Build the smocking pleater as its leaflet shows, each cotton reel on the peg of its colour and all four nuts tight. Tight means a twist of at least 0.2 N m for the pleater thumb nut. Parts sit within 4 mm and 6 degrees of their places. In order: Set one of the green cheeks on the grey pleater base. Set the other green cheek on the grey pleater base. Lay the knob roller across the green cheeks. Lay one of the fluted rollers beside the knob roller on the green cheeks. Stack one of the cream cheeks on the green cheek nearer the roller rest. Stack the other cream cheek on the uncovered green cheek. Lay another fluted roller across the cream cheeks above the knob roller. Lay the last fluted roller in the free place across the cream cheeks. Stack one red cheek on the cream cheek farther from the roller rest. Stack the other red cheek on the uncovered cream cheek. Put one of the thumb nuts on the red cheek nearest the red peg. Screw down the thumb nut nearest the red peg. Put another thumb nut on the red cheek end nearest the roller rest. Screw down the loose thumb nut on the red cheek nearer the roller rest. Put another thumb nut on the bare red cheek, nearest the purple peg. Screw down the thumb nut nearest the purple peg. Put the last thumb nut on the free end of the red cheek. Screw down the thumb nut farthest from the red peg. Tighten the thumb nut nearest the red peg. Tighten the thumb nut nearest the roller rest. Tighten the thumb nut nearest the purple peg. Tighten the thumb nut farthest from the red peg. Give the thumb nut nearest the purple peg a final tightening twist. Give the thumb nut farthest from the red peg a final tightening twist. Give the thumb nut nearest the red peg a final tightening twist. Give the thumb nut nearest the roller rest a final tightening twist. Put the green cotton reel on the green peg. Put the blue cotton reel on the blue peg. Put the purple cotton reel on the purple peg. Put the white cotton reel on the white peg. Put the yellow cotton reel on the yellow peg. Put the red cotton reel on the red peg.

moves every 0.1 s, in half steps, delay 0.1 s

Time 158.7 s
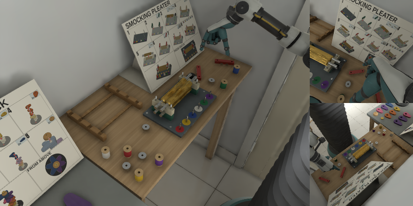C545 R564661488499594465423522560072t515488623i516606624m506543574r490541566l478539559e642627438

R488526503506550511500
R488526503509548510500
R486526503509548510500
R486528503509550510500
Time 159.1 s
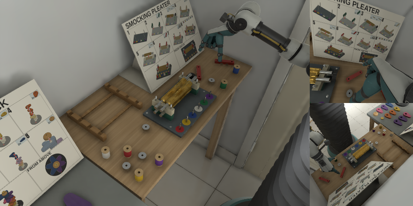C545 R561666489481594472446514583072t515488623i516606624m506543574r490541566l478539559e644632430

R486528503509550510500
R486530503509548508500
R484528502510546507500
R485528500508544506500
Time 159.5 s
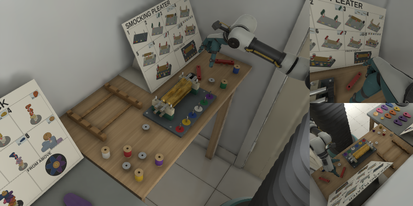C545 R558672491467593486476507597072t515488623i516606624m506543574r490541566l478539559e640636421

R488522502509536504500
R491520501507526503500
R496514500504516502500
R498510499502508501500
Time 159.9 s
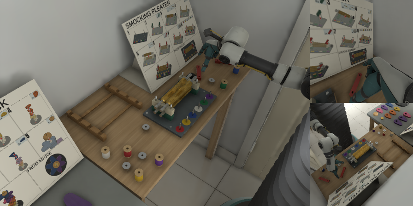C545 R555678492463593500501501600072t515488623i516606624m506543574r490541566l478539559e634637414

R501504498
hold
hold
hold
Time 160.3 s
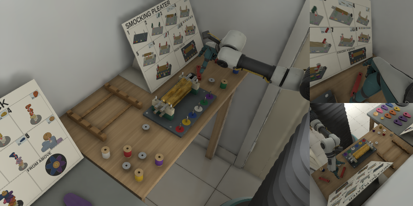C545 R555680492463593502505500600072t515488623i516606624m506543574r490541566l478539559e633637413

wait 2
R501512498
R501528498
R499544497
R499550497
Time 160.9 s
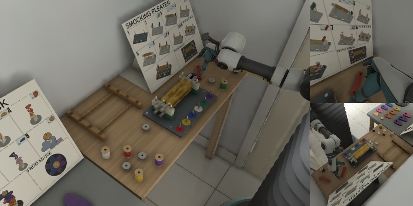C545 R555683492463593502505500600072t515488623i516606624m506543574r490541566l478539559e633637413

R500542496
R502528496
R501512498
hold
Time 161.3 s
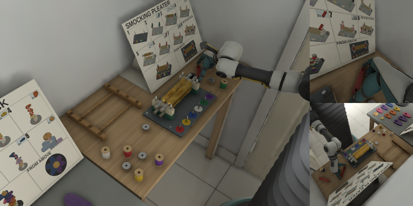C545 R555691492463593501505500600072t515488623i516606624m506543574r490541566l478539559e631637413

hold
Rt500509502i499490502
Ri499489502
Rt500508501i500491501
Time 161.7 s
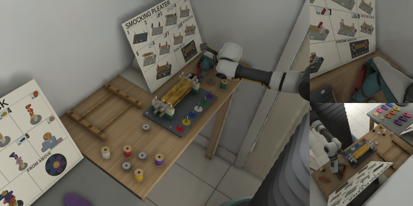C545 R555692492463593502505500600064t515492624i515600625m506543574r490541566l478539559e631637413

Rt500501500i500498500
Rt500508502i500492502m500500499r500500499
Rt501517502i501483502m500500497r500500497l501500497
Rt501523503i501478502
Rm500500497r500500497
